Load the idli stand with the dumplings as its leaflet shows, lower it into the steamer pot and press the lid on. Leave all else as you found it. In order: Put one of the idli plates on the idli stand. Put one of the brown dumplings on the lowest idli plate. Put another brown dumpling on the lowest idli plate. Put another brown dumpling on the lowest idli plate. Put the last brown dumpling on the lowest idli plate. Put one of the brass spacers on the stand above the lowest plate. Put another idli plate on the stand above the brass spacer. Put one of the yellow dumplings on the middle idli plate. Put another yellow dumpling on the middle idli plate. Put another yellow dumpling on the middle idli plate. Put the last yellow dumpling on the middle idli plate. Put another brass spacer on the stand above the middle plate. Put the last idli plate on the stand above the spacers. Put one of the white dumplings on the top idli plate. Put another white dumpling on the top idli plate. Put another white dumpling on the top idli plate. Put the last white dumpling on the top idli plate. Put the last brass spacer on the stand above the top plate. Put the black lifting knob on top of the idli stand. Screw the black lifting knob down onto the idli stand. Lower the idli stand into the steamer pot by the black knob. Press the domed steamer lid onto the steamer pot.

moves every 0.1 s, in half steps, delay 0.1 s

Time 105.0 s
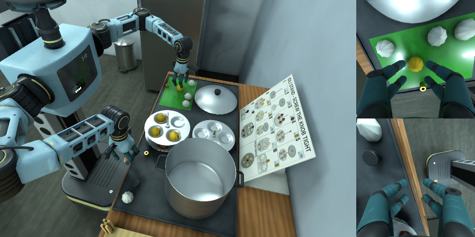C548 R456674358500600500410500544028t518478631i519522631m481522631r481478631e410600300 L513675478500600500456500410037t518527631i519473631m481473631r481527631e458614531

L497530500
L497518500
hold
hold
L498500499
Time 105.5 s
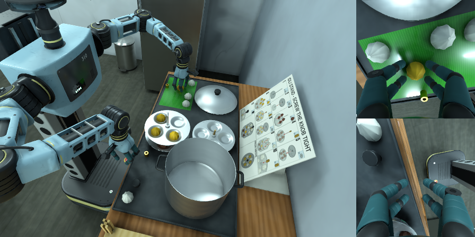C548 R456674358500600500410500544028t518478631i519522631m481522631r481478631e410600300 L513682478500600500456500410037t518527631i519473631m481473631r481527631e458615531

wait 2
Lt500489501i500512500m500512500r500489501
hold
Lt500497500i500503499m500503499r500498500
Lt500498499i500506498m500506498r500494498
Lt500497498i500508497m500509497r500492497
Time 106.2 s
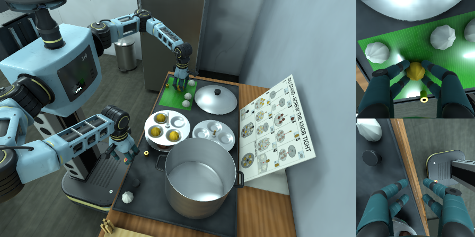C548 R456674358500600500410500544028t518478631i519522631m481522631r481478631e410600300 L513682478500600500456500410024t518520632i519480631m481479631r481521632e459615531

Lt500494498i500509497m500510497r500490497
Li500507498
hold
L498486496
L499460492t500497499
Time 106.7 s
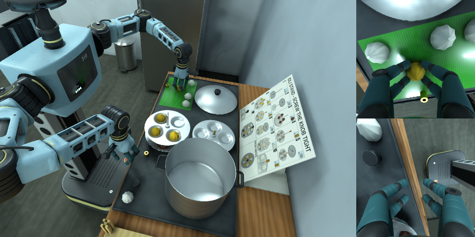C548 R456674358500600500410500544028t518478631i519522631m481522631r481478631e410600300 L513682478500600500456500410018t519518630i519483630m481481631r481519631e459615531

L503440466500496500500
L511430427500492500500
L516434387500486500500
L519446365500484500500e582484412
L514456353500482500500e577482400
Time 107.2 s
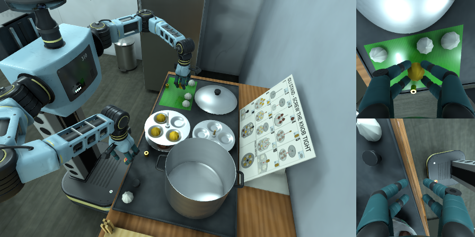C548 R456674358500600499410500544028t518478631i519522631m481522631r481478631e410600300 L515671467500600500460500408016t519517630i519484630m481482630r481519631e465613525

L507462352500482500500i500504499e571484395
L498462350500482500500e563482385
L490462350498482499500m500508498
L481462351498482499500
L473464352498482499500i500503499
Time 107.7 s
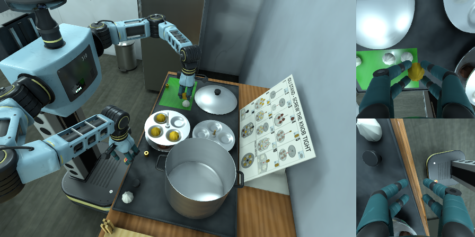C548 R456674358500600499410500544028t518478631i519522631m481522631r481478631e410599300 L517662432499600501474501403016t519517630i519485630m481482630r481519631e482609497

L466464353498482499500r500492497
L459468355498482499500
L460484375498484499500
L468510406498488499500
L479528442498492499500
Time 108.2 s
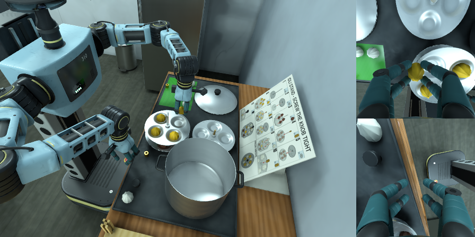C548 R456674358500600500410500544028t518478631i519522631m481522631r481478631e410599300 L510656404499600501486501401015t519517630i519485630m481482631r481518631e485606476

L490536475
L495528493
L499516502t500499500i500502500m500506498r500494498
Lt500500501i500501500m500505498r500495498
L499500502498500499500
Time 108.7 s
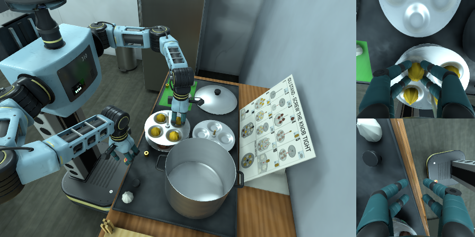C548 R456674358500600500410500544028t518478631i519522631m481522631r481478631e409599300 L508661396500600501489501401015t519517630i519485630m481482631r481518631e485609469

hold
hold
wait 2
L499500504r500494499
L499500507t500499499
hold
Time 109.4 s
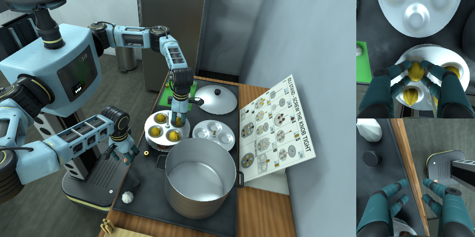C548 R456674358500600500410500544028t518478631i519522631m481522631r481478631e409599300 L508662397500600500489500401016t519517631i519485630m481482630r481519631e485609470

L499498504
hold
hold
R505496504 Li500501500m500503499r500497499
R510494506 L499496502t500500501i500499500m500501500r500501500
R515492508 L499492502t500502500i500498500m500498500r500502500
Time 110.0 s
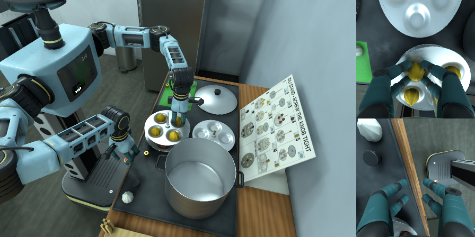C548 R456674358500600500410500544028t518478631i519522631m481522631r481478631e410599300 L508661397500600500489500401016t519517630i519484630m481482630r481519631e485609470

R518490507 L499486502t500505500i500496500m500496500r500504500
R522490508 L499464502t500509500i500490500m500491500r500508500
R523490510 L503444500498504496500m500493500r500507500
R530492511 L530448497493528475500r500504500
R536492513 L559468493487554451500i500496500
